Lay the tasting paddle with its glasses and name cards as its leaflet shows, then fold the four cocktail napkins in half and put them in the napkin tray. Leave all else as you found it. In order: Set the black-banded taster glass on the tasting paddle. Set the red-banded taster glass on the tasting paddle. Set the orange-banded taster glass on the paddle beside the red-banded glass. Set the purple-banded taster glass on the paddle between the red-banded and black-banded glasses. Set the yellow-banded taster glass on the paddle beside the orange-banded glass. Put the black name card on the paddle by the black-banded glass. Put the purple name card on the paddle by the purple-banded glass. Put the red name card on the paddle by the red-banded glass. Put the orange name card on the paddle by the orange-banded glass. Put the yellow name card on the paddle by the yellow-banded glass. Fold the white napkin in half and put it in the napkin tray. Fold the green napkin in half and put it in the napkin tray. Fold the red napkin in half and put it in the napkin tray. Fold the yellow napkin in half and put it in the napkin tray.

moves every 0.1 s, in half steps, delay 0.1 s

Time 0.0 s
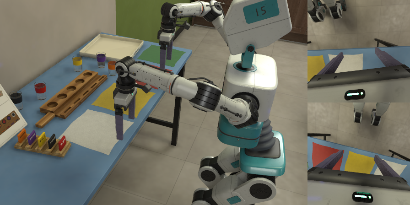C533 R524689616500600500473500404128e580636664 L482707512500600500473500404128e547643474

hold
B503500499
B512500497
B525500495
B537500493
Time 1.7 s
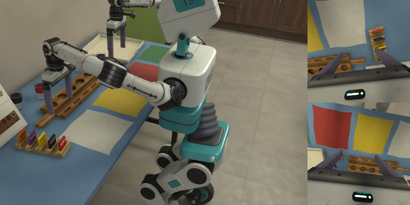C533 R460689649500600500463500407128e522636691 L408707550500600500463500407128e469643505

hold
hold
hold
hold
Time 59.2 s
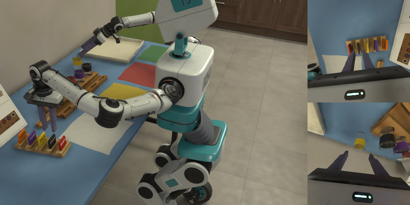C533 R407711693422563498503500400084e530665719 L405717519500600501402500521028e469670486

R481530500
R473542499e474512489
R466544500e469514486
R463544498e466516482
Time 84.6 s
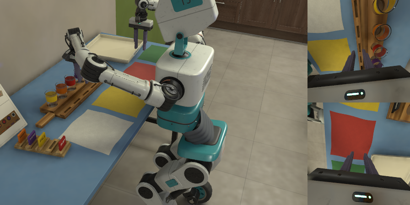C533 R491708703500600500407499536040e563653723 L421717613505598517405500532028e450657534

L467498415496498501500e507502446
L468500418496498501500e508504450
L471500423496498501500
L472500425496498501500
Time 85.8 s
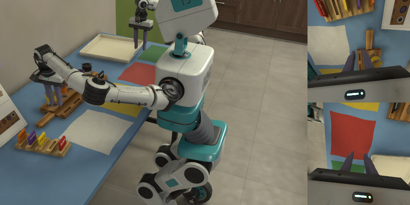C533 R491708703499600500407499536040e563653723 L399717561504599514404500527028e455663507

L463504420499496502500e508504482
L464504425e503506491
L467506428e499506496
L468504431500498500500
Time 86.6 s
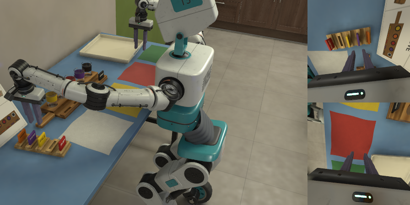C533 R491708703499600500407499535040e563653723 L386719531503599514403500524028e455666505

L485516463
L488526471
L494544481
L497558491e502518486
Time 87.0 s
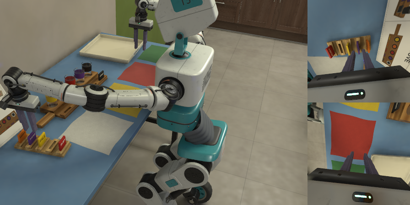C533 R491708703499600500407499535040e563653723 L383725525504599514403500523028e455670505

L498554499
L501538504
L501520504
hold
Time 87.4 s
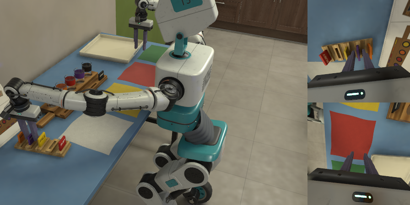C533 R491708703499600500407499536040e563653723 L383734525503599514403500523028e455672503

L500500500
hold
hold
hold
hold
L500500500500500500472
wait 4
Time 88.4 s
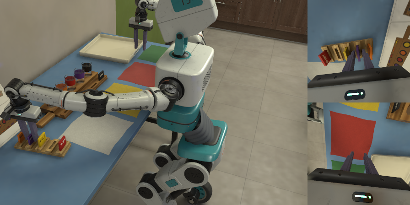C533 R491708702499600500407499535040e563653723 L383734525503599514403500523008e455672503

hold
hold
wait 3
L500482500
L501462503
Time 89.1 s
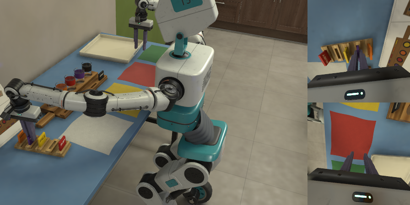C533 R491708703499600500407499535040e563653723 L383734525503599514403500523007e455672503

L504450514
L506450527
L512464540498504499500
L518482548500506500500
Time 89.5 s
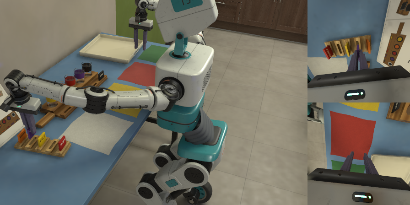C533 R491708702500600500407499536040e563653723 L384724529503599514403500523007e455668505

L527492553500506500500e506486494
L531494559500506500500
L534492564500506500500
L535494566501508498500
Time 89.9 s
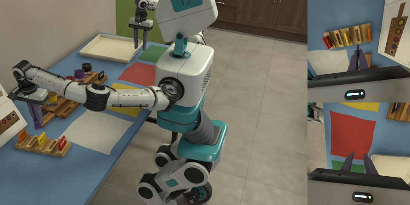C533 R491708702500600500407499536040e563653723 L390722541503599513404500528007e456666503

L537496567503508499500
L538498569502506501500e498490506
L538498571500506500500e498486512
L536498571501506498500e494488519
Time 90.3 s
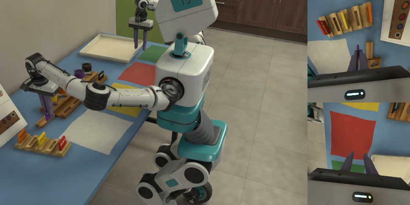C533 R491708702500600500407499535040e563653723 L397721554504599513405499532007e456665504

L530498569501506498500
L529498566
L527500566500502500500
L525500565
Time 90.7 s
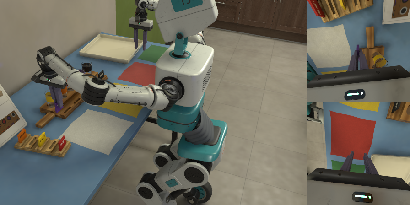C533 R491708702500600500407499536040e563653723 L404720569505599512407500536007e454663509

L524502567e491488533
L524502567e491490535
L524500567e489492539
L524502567e491490539
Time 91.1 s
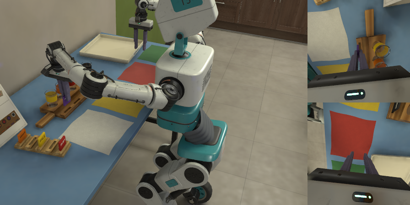C533 R491708703500600500407499536040e563653723 L410721585505599512407500536007e452660518

L524502567e493490542
L524502567e492492544
L522502568e493494546
L522502568
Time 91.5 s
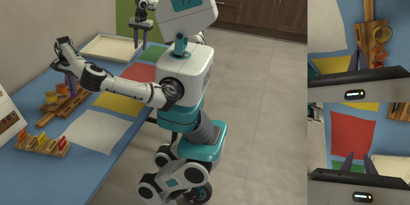C533 R491708702499600501407499535040e563653723 L416721600505599512407500536007e450658529

L522504566
L522504566
L522504566
L524504567e503492554
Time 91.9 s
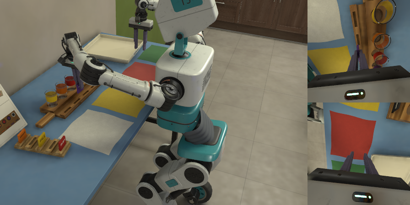C533 R491708702500600501407499535040e563653723 L421722615505599512407500536007e449659540

L522504566
L523504564
L525508565
L526512568
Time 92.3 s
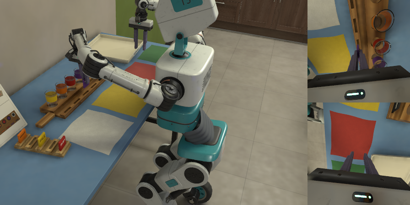C533 R491708703500600501407499535040e563653723 L426723629505599512407500536007e450658553

L524518561
L519522551e509506543
L511526531
L505526516
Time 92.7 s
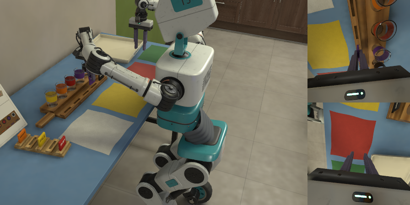C533 R491708703500600501407499535040e563653723 L431727641505599512407500536007e451660562

L503518505
hold
hold
hold
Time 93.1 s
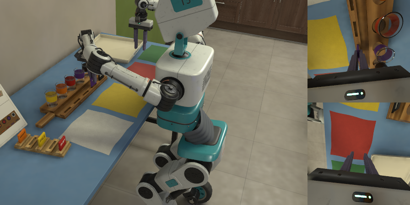C533 R491708702499600500407499535040e563653723 L431730643505599512407500536007e451661563

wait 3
L499502502
L499504502
L499506502502502501500
L500508500
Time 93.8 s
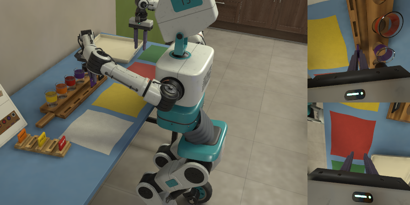C533 R491708703499600500407499536040e563653723 L431731643505599513407500537007e451662563

L501508498
L500508500
L498508499
L500508500
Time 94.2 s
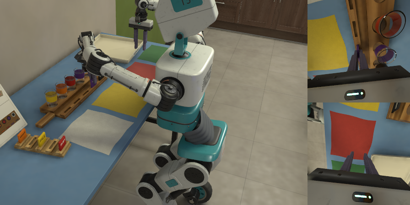C533 R491708703499600500407499536040e563653723 L431733643505599513407500537007e450663562

L500506500
L500506500
L500506500
hold
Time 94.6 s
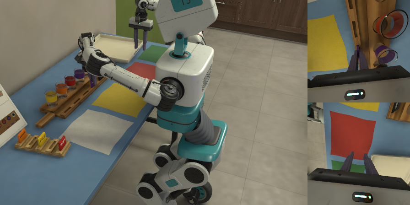C533 R491708703499600500407499536040e563653723 L431734643505599513407499537007e450663562

hold
L500500500500500500521
hold
hold
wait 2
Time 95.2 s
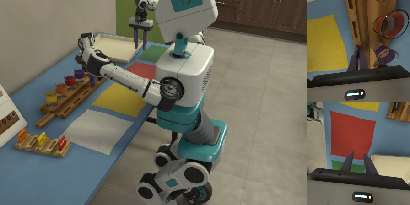C533 R491708702499600500407499535040e563653723 L431734643505599513407499537017e450663562

hold
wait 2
L499476497
L499452496
L497442491e509470497
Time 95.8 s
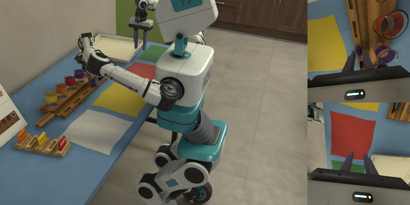C533 R491708703500600500407499535040e563653723 L431732643505599513407500537028e450663562

L496448486498500499500
L495462475496498499500
L494478467496498501500
L496488454496498501500
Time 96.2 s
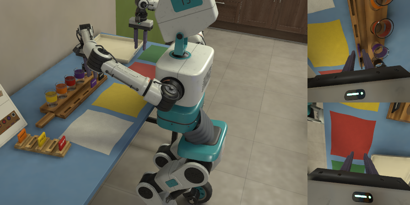C533 R491708703499600500407499536040e563653723 L430721638505599512407500536028e452657559

L496490442496496501500
L495492431495496503500e498482442
L496492423495498503500e500482437
L496492417496498501500e502486431
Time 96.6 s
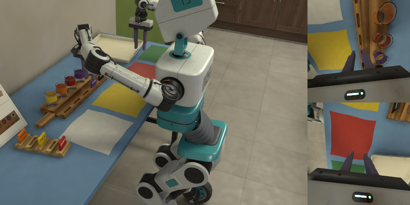C533 R491708702499600500407499535040e563653723 L429719625503600509406500534028e451654546

L495494412494498500500
L496494408494498500500
L495496406494496500500
L493496405494496500500
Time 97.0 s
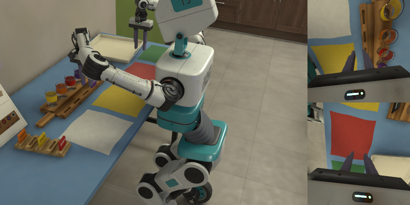C533 R491708703499600500407499535040e563653723 L428718608502600506405500533028e452653533

L493498407494498500500e517500428
L494498410494498500500
L495498412496496501500
L492500415496496501500
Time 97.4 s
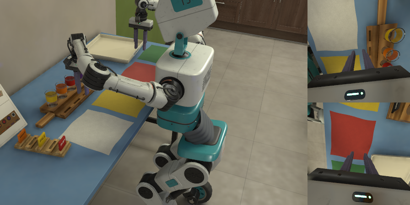C533 R491708702499600500407499535040e563653723 L427717588501600502405500530028e455654517

L491500419496498501500
L490500421e524512447
L489500418498498499500e529514444
L490502415498496499500e529520444
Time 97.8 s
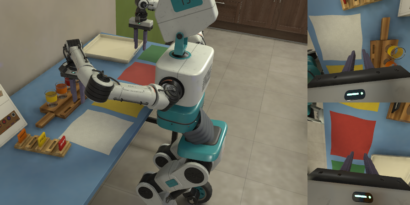C533 R491708703499600500407499536040e563654723 L425717568500600500404500528028e461658500

L488502414
L488502414500498500500
L488504414500498500500
L488504416498496499500
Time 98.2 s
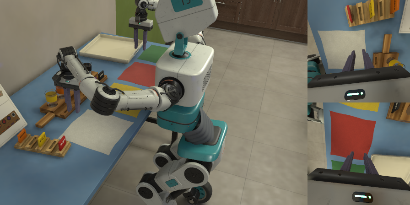C533 R491708703499600500407499535040e563653723 L422717549501600501404500526028e468665489

L489504418
L489506425
L488506429499498502500e526518473
L488506435497496501500
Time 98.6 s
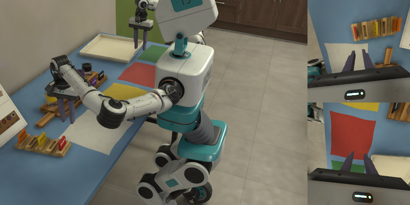C533 R491708702499600500407499536040e563653723 L420719532501600501403501525028e474671481

L489508444
L488518452498498499500
L490528459500498500500
L494546473
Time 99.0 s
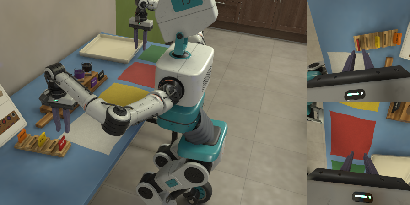C533 R491708703499600500407499536040e563653723 L417721521501600500403500523028e476673479

L496558486
L497554495
L499538497
L500520500
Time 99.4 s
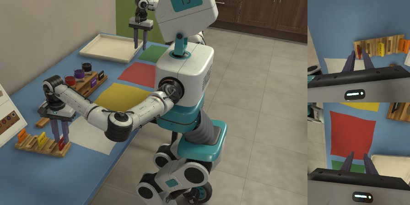C533 R491708703499600500407499536040e563653723 L416732517501600500403501522028e478678476

hold
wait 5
L500500500500500500472
hold
hold
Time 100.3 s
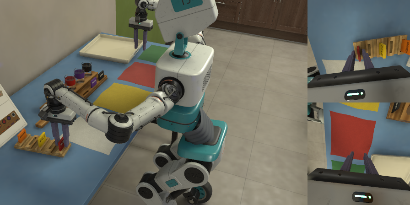C533 R491708702499600500407499535040e563653723 L416734517500600500403500522028e479679476

hold
hold
hold
hold
hold
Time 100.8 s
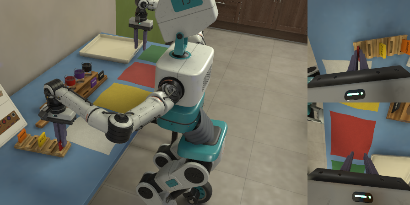C533 R491708702499600500407499535040e563653723 L417734517500600500403500522007e479679476

L500482500
L499462502
L501450515
L503450530e484472516
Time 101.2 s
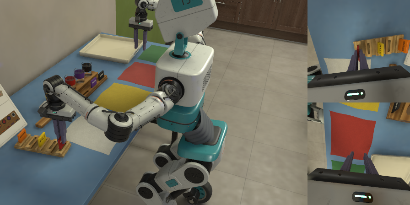C533 R491708702499600500407499535040e563653723 L416729517500600500403500522007e478678477

L500466544498504499500e480466521
L498482552500506500500
L495492559500506500500
L491494566500506500500
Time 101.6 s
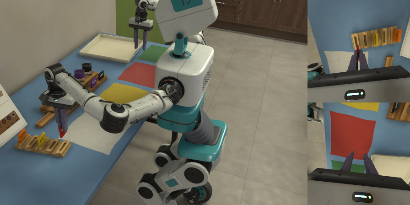C533 R491708703499600500407499536040e563653723 L416722527500600500403500525007e474672481

L489494572502506501500
L488496576502506501500
L489496578502506501500
L488496580502506501500e469470551
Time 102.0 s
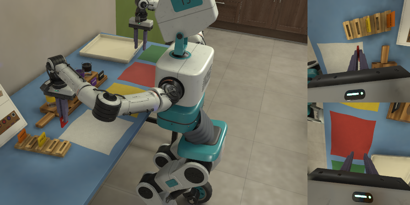C533 R491708702500600501407499535040e563653723 L414721543500600499404500530007e467666489

L490498581500506500500
L492498582500506500500
L495500580502506501500
L498498577502506501500
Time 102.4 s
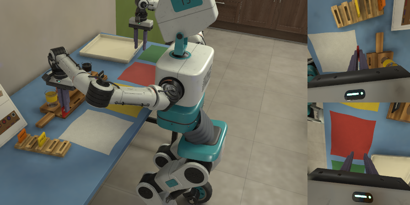C533 R491708703500600501407499535040e563653723 L412721563501600500406501534007e458660505

L503500575
L505500573e483484551
L508500572e485486552
L510502571e487488553
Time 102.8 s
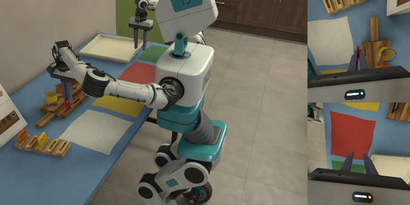C533 R491708703499600501407499535040e563653723 L413721579500600500407501536007e454657516

L510504573
L510504573
L512504571
L512506571
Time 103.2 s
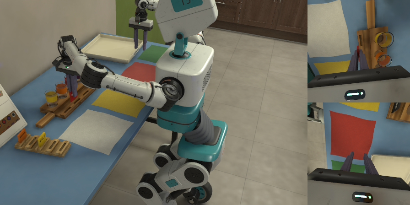C533 R491708703500600501407499535040e563653723 L415722595501600499407501536007e451656529

L514506572e495494559
L515508570e500494559
L519508571
L521512570
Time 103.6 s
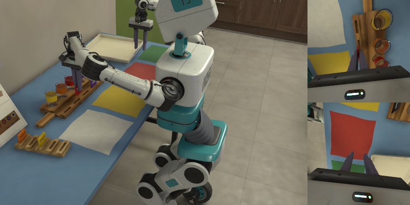C533 R491708703500600500407499536040e563654723 L419723611501600500407501536007e450656543

L521518564
L517524552
L510526533
L505526516502502501500
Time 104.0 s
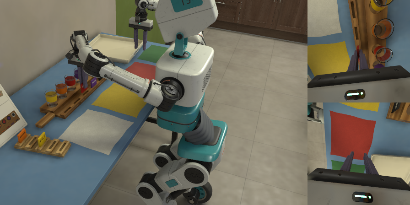C533 R491708703499600500407499536040e563653723 L422727621500600499407501536007e450658551

L502518507
L501506503e501494503
hold
hold
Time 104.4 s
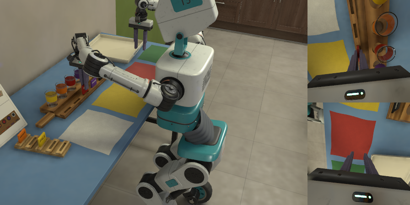C533 R491708703499600500407499535040e563653723 L423730623500600500407500536007e450659552

hold
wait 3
L500504500
L500508500
L500510500
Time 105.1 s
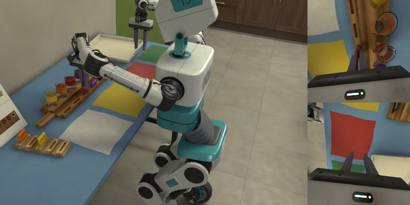C533 R491708703499600500407499536040e563653723 L423730623500600500407500537007e450659552

L500508500
L500506500
L498506499
L498508499
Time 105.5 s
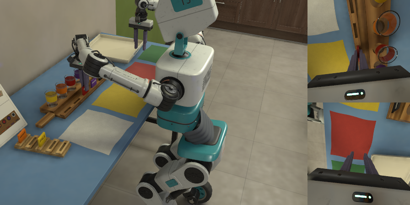C533 R491708703499600500407499536040e563653723 L423732623500600500407500537007e449660552

L500508500
L502508501499500502500
L500506500
hold
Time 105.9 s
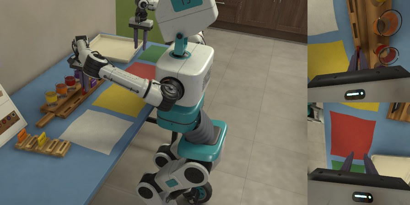C533 R491708702499600500407499535040e563653723 L423734623499600500407499536007e449660552

hold
L500502500498500499521
hold
hold
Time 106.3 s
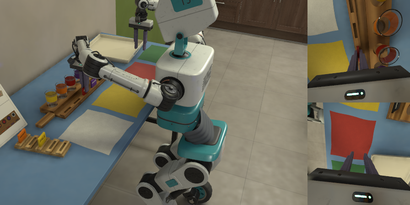C533 R491708703499600500407499536040e563653723 L423734623500600499407500537007e449660553

hold
hold
hold
hold
hold
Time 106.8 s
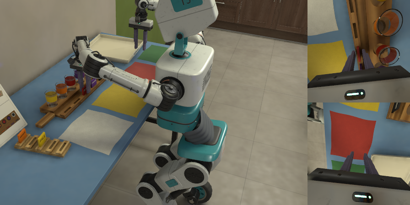C533 R491708703499600500407499536040e563653723 L423734623500600499407500537028e449660553

L501476498
L499452496502500501500
L497442491
L494444485500498500500
